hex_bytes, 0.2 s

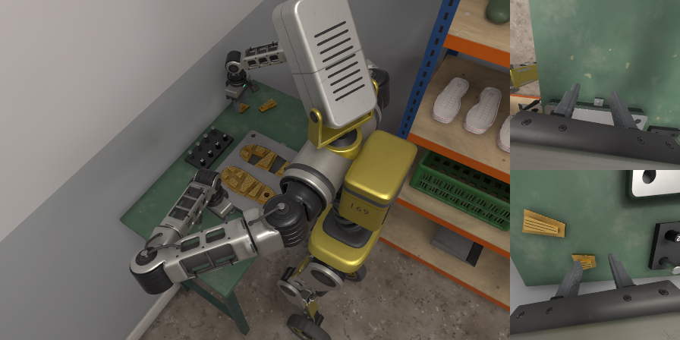R -145 1108 1057, 0 100 -1, -46 -1 -89, 46. L -201 1077 557, -1 100 0, -76 0 65, 50. Base. Camera 1169, -7 83 56, 100 8 0

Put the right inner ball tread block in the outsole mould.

77B7288A580A81277395F8008008008008008008AB800800800
